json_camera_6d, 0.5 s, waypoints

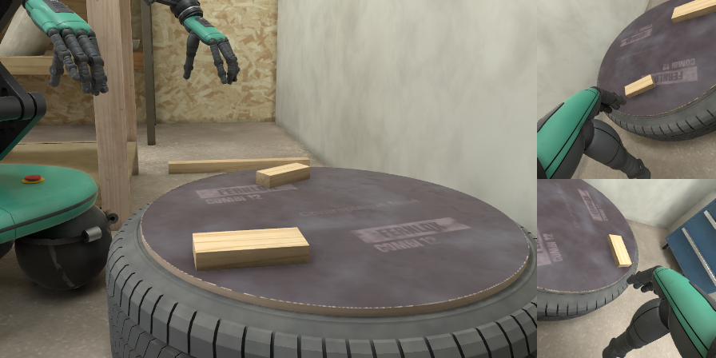R -316 -158 858, -3 96 28, 83 18 -52, 96, tips 15 -12 123, 21 106 124, 4 106 125, -13 107 122, -28 104 102. L -145 -238 1206, -3 96 29, -83 -18 52, 96, tips 15 12 123, 21 -106 124, 4 -106 125, -13 -107 122, -28 -104 102. Camera 589, 2 -96 -28
{"right": {"position": [-0.316, -0.158, 0.858], "rotation": [0.553, -0.220, 0.804, 0.833, 0.180, -0.523], "gripper": 0.096, "thumb": [0.015, -0.012, 0.123], "index": [0.021, 0.106, 0.124], "middle": [0.004, 0.106, 0.125], "ring": [-0.013, 0.107, 0.122], "little": [-0.028, 0.104, 0.102]}, "left": {"position": [-0.145, -0.238, 1.206], "rotation": [-0.553, 0.226, -0.802, -0.833, -0.184, 0.522], "gripper": 0.096, "thumb": [0.015, 0.012, 0.123], "index": [0.021, -0.106, 0.124], "middle": [0.004, -0.106, 0.125], "ring": [-0.013, -0.107, 0.122], "little": [-0.028, -0.104, 0.102]}}

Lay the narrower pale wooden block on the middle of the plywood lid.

{"right": {"position": [-0.317, -0.152, 0.860], "rotation": [0.553, -0.221, 0.803, 0.833, 0.182, -0.523], "gripper": 0.096, "thumb": [0.015, -0.012, 0.123], "index": [0.021, 0.106, 0.124], "middle": [0.004, 0.106, 0.125], "ring": [-0.013, 0.107, 0.122], "little": [-0.028, 0.104, 0.102]}, "left": {"position": [-0.145, -0.231, 1.207], "rotation": [-0.553, 0.226, -0.802, -0.833, -0.181, 0.523], "gripper": 0.096, "thumb": [0.015, 0.012, 0.123], "index": [0.021, -0.106, 0.124], "middle": [0.004, -0.106, 0.125], "ring": [-0.013, -0.107, 0.122], "little": [-0.028, -0.104, 0.102]}}
